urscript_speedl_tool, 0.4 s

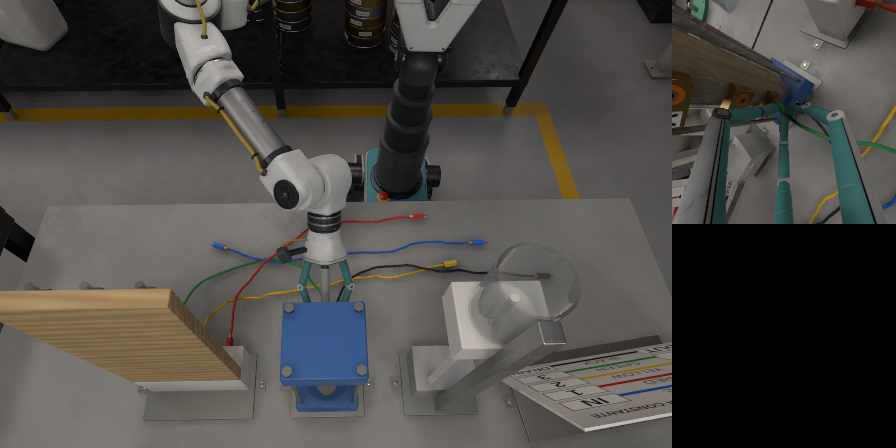R -15 828 250, 1 78 -63, -1 63 78, 9, tips 0 -17 200, 8 4 199, -7 4 199. Base. Camera 1738, 0 87 50, 100 0 0

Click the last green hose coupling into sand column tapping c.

speedl(in_tool([0.001, 0.002, -0.001, 0.00, 0.00, 0.00]), a=5)
rq_move(246)
set_thumb([0.000, 0.000, 0.000])
set_index([0.002, 0.007, 0.002])
set_middle([-0.001, 0.008, 0.003])
set_base([0.000, 0.000, 0.000])
